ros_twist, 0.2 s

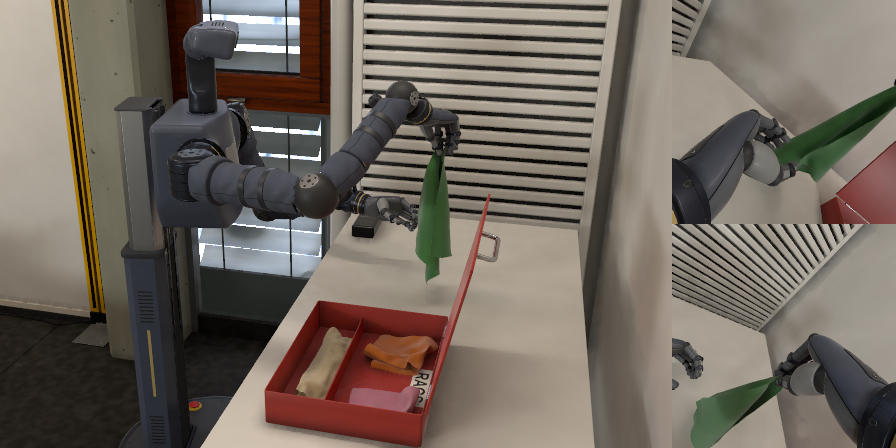R 633 -56 1203, 26 19 -95, 58 75 31, 0, tips 13 41 125, 20 51 126, 4 51 126, -13 47 122, -28 49 110. L 560 47 980, 44 -88 -16, -90 -44 -5, 30, tips 15 -24 125, 21 -70 126, 4 -69 125, -13 -70 122, -28 -72 109. Base. Camera 482 -1881 1747, -5 92 -38, 100 6 0

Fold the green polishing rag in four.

right_twist: {linear: {x: 0.000, y: 0.000, z: 0.000}, angular: {x: 0.00, y: 0.00, z: 0.00}}
right_gripper: {position: 0.000}
right_thumb: {thumb_x: 0.000, thumb_y: 0.000, thumb_z: 0.000}
right_index: {index_x: 0.000, index_y: 0.000, index_z: 0.000}
right_middle: {middle_x: 0.000, middle_y: 0.000, middle_z: 0.000}
right_ring: {ring_x: 0.000, ring_y: 0.000, ring_z: 0.000}
right_little: {little_x: 0.000, little_y: 0.000, little_z: 0.000}
left_twist: {linear: {x: 0.067, y: -0.044, z: -0.003}, angular: {x: -0.06, y: 0.02, z: -0.31}}
left_gripper: {position: 0.030}
left_thumb: {thumb_x: 0.000, thumb_y: 0.000, thumb_z: 0.000}
left_index: {index_x: 0.000, index_y: 0.000, index_z: 0.000}
left_middle: {middle_x: 0.000, middle_y: 0.000, middle_z: 0.000}
left_ring: {ring_x: 0.000, ring_y: 0.000, ring_z: 0.000}
left_little: {little_x: 0.000, little_y: 0.000, little_z: 0.000}
cmd_vel: {linear: {x: 0.000, y: 0.000}, angular: {z: 0.00}}
